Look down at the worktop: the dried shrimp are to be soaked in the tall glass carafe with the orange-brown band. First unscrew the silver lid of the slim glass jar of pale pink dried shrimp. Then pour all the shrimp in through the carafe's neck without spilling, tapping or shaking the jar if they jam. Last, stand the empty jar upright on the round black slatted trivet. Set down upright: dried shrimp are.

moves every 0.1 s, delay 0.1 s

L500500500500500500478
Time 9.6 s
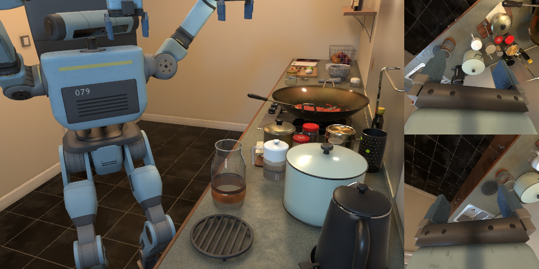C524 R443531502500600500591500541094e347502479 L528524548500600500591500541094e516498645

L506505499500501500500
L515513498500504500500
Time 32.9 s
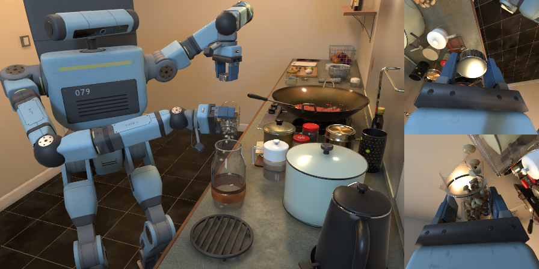C524 R523595488599500485509582556062e381610471 L519571530500600500437500577052e542522628

R499498495512500498500
R499498495512500498500
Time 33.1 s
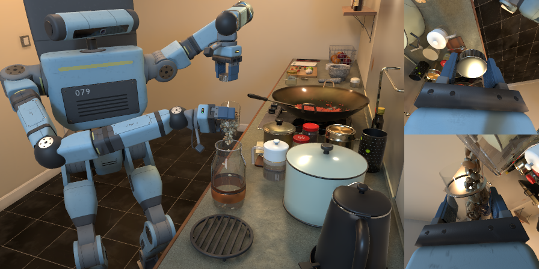C524 R523594487599500485510576564062e381612472 L519571530500600500437500577052e542522628

R499498495512500499500
R499499494512500499500
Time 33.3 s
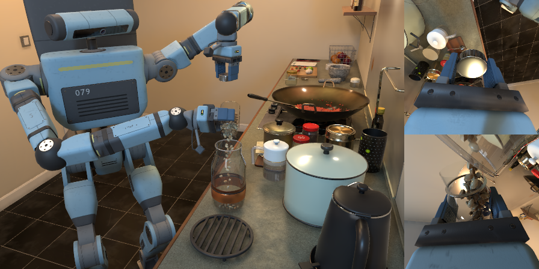C524 R523594485599500485511570571062e381614473 L519571530500600500437500577052e542522627

R499500494512500498500
R499499494512500498500
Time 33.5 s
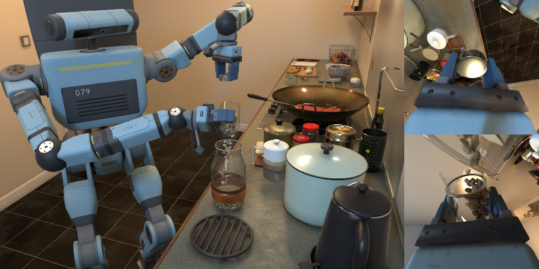C524 R522594484599500485512563577062e380616474 L519571530500600500437500577052e542522628

R499499495510500499500
R499500495508500499500
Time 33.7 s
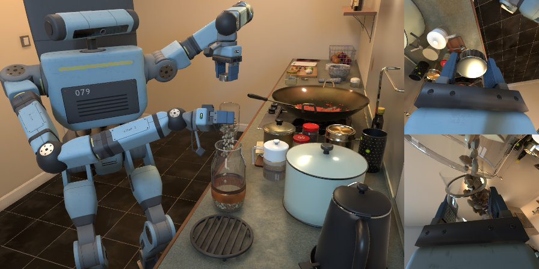C524 R522593483599500485513555582062e380617474 L519571530500600500437500577052e542522628

R500500497505500499500
hold
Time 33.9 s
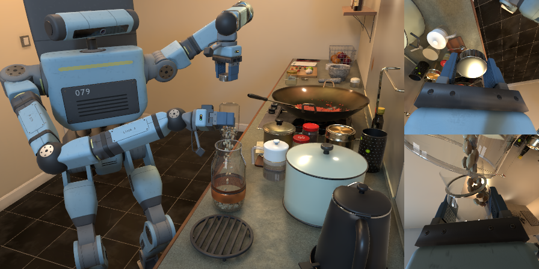C524 R522594482599500485513550585062e380618475 L519571530500600500437500577052e542522628

hold
hold
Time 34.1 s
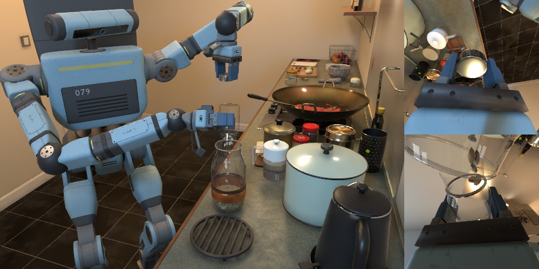C524 R522594482599500485513550586062e380618475 L519571530500600500437500577052e542522627

hold
hold
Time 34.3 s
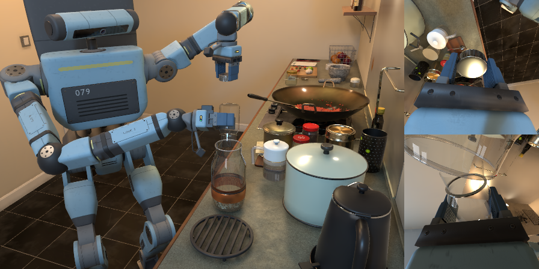C524 R522594482599500485513550586062e380618475 L519571530500600500437500577052e542522627

hold
hold
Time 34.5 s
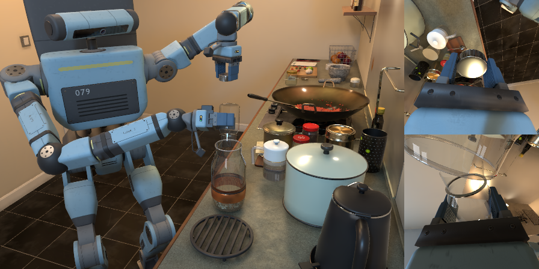C524 R522594482599500485513550586062e380618475 L519571530500600500437500577052e542522627

hold
R500494500496501501500
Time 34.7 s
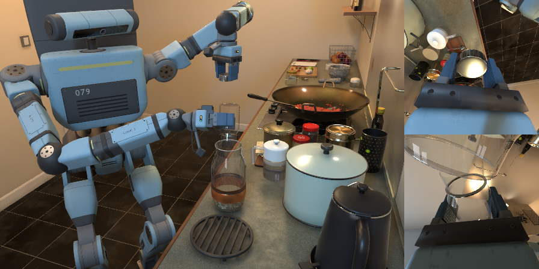C524 R522594482599500485513550586062e380618475 L519571530500600500437500577052e542522627

R500487500491501503500
R499481500487500504500
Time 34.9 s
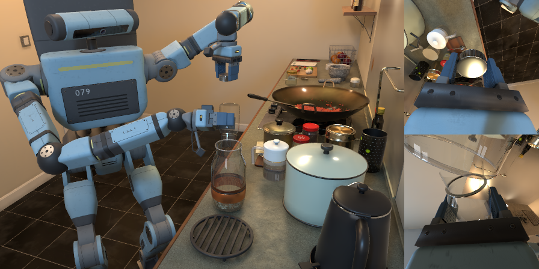C524 R522592482599500484513554583062e381614473 L519571530500600500437500577052e542522627

R499479499484500504500
R499483494482501505500e499461484
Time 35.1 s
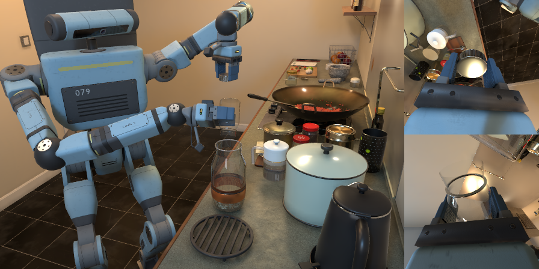C524 R522587482599502484511563577062e381606469 L519571530500600500437500577052e542522627

R498492488481501505500e497464485
R497499484482500505500
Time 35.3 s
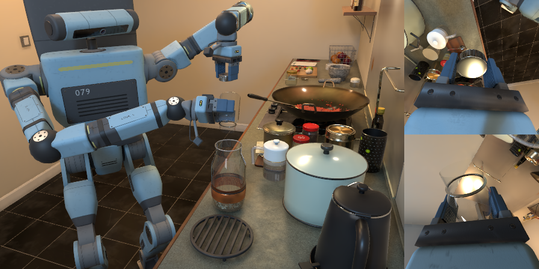C524 R522584480598504482509574567062e380598466 L519571530500600500437500577052e542522627

R497502483482500505500
R497503482482501505500
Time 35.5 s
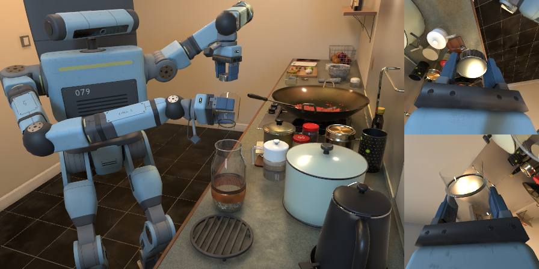C524 R521585476598506482506583556062e378593463 L519571530500600500437500577052e542522628

R498504482482501505500
R498504482482501505500
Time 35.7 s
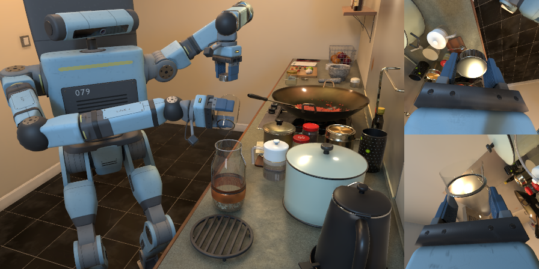C524 R520585472598507480502590543062e377588462 L519571530500600500437500577052e542522627

R497503481482501505500
R497503481482501505500
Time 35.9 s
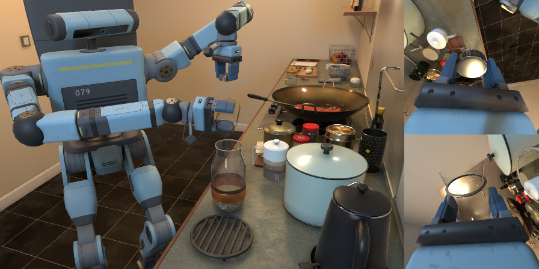C524 R520586468597508478498595530062e376583461 L519571530500600500437500577052e542522627

R497503482482501505500
R497503483482501505500
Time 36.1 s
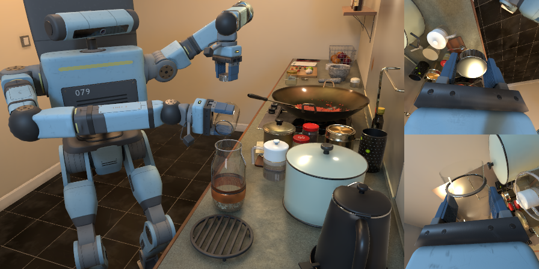C524 R519587464597509476494598516062e375579460 L519571530500600500437500577052e542522627

R497504482482500505500
R497504481482500505500
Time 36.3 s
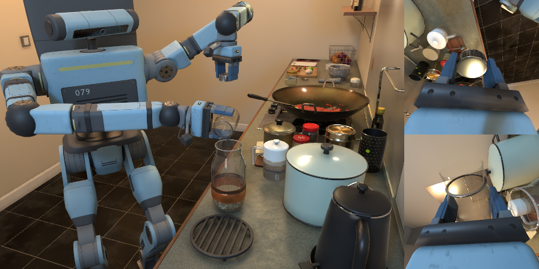C524 R518588460596510475490599502062e374576459 L519571530500600500437500577052e542522627

R497504482483501505500
R497506483482501505500
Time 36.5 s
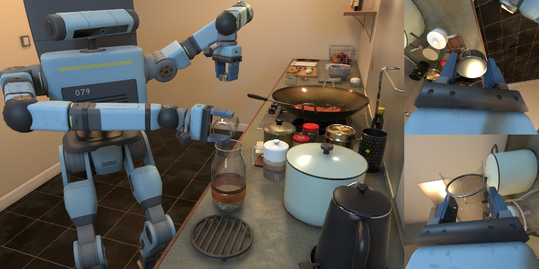C524 R517589456596511473486598489062e374573459 L519571530500600500437500577052e542522628

R498508484482501505500
R498511485482501504500e501493501
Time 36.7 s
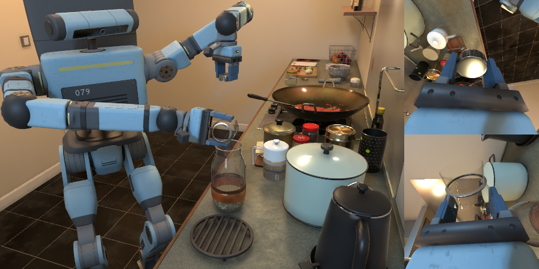C524 R517591452595511471481595475062e374571459 L519571530500600500437500577052e542522628

R498515486482501504500e501498501 L500502499
R497518487482501505500e500504500 L500510496
